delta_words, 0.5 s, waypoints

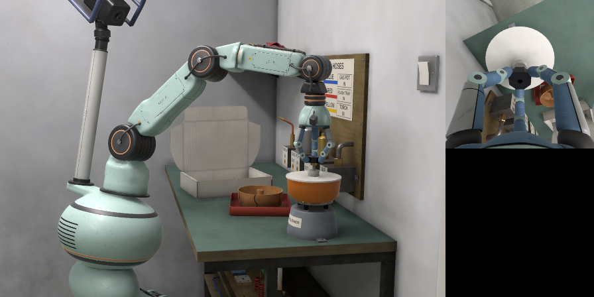R 260 254 1558, 1 100 0, -75 0 66, 32, tips 0 -23 146, 20 12 146, -22 13 146. Base. Camera 477, 0 15 99, 100 0 0

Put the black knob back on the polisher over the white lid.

R down 4 tipaway 0 close 15t500523489i470485482m530482481 B500500500
